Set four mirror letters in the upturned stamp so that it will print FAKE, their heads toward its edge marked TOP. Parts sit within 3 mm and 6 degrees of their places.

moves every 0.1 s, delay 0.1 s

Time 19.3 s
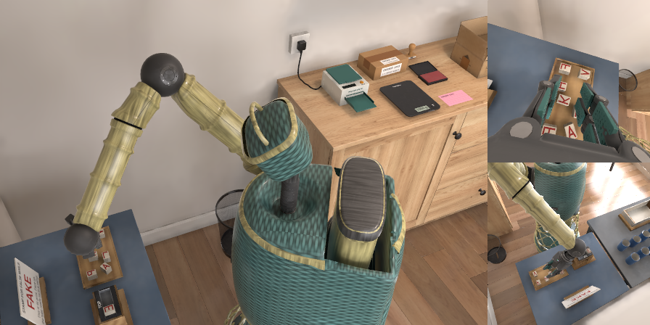C543 R382806485479580556594500535037e446686531

R500506501500501500500
hold
hold
hold
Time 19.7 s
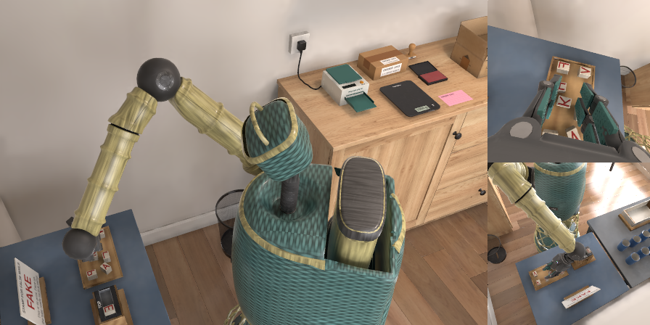C543 R382810486481579558595500531037e444688530

R499504500500500500496
R498508499
R498509499
R500509499
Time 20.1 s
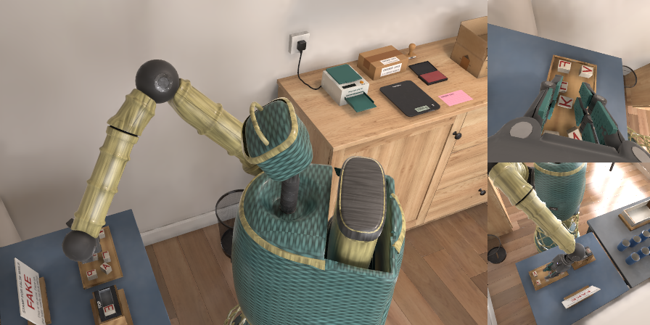C543 R381812486481579558595500531033e443689529

R501509500
R500508500
R500505500
hold
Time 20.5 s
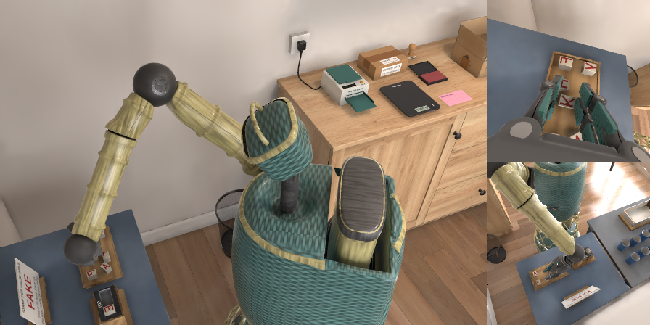C543 R381816486481579558595500531033e441691528

hold
hold
R500499500500500500467
hold
hold
